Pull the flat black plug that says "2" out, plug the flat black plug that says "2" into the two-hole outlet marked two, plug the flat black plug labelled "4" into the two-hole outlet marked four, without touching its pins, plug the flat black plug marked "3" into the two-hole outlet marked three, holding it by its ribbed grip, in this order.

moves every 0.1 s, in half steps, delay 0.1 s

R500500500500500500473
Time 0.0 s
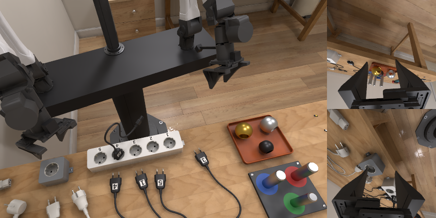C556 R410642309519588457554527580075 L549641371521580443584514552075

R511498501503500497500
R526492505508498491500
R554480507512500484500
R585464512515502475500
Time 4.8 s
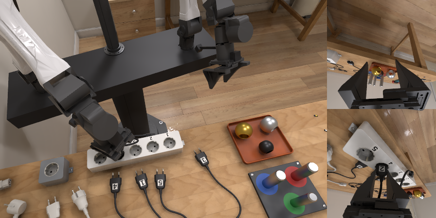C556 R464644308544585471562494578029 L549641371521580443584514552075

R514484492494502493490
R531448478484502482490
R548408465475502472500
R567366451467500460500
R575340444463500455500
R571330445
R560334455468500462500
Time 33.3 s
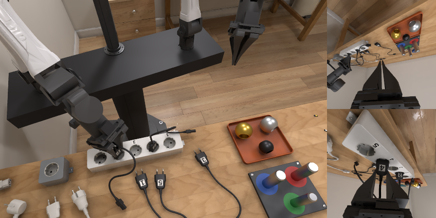C556 R465640308557571460560497580027 L549601355487573433596491473003

R441588547525502534500
R439582547
R440576545
R456560534518500526500
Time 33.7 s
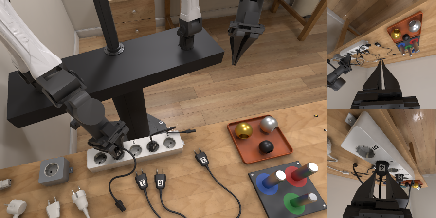C556 R465641308557572460560497580027 L549601355487573433596491473003

R471538521511500517500
R486510508505500509500
R498486501498500501500
R501482498
R501484498498500501500
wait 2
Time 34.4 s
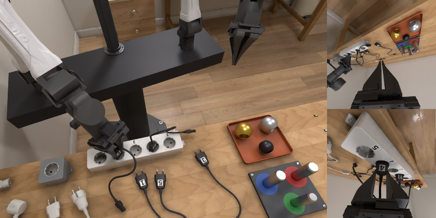C556 R465640307557572460560497580027 L549601355487573433596491473003

hold
R501484498498500499514
hold
R501484498
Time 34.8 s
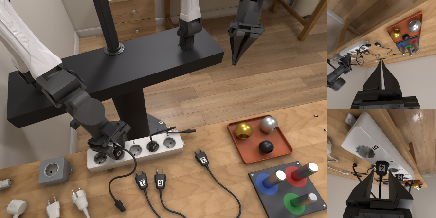C556 R465640307557572460560497580041 L549601355487573433596491473003

hold
R499492498500500500500
R496504501506502498500
R497510503508504498500
R495510504510504497500
R494506502
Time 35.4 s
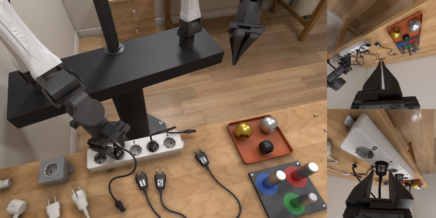C556 R465641308557572461561495579041 L549601355487573433596491473003

R496496499506502498500
R498494501
R500492500
R503490497501500496500
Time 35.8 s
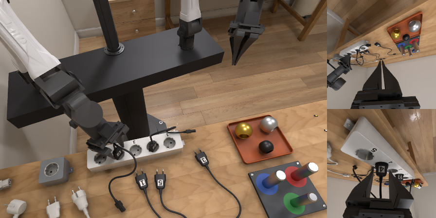C556 R464641308557573462562493578041 L549601355487573433596491473003

hold
hold
R505488496499502496460
R505488496499502496460
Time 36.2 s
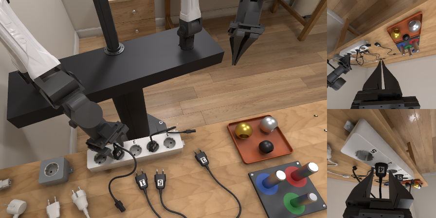C556 R464641308557573463561492579041 L549601355487573433596491473003

R505490494499500496469
hold
R490512507506500505500
R464552527516500518500
R441580547525500528500
R424598560532500536500
R406616576538500545500
R387632590545500553500
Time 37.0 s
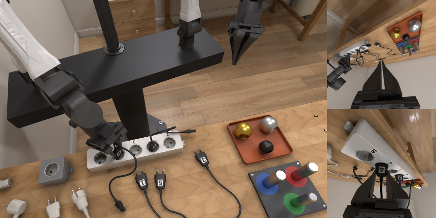C556 R463642308556574463562492578029 L549601355487573433596491473003

R368646604551500560500
R350658620558500568500
R342662627559502572500
R342654627559502572500
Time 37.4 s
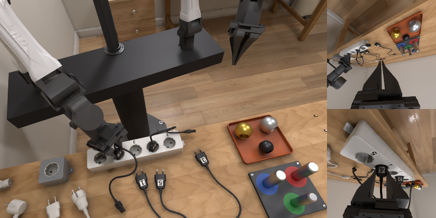C556 R462645309555576465561492579029 L549601355487573433596491473003

R343652624
hold
R356638612552502564500
R384616587543502552500
R409596567534502542500
R436572544523500529500
R461540524513500517500
R485502507504500505500
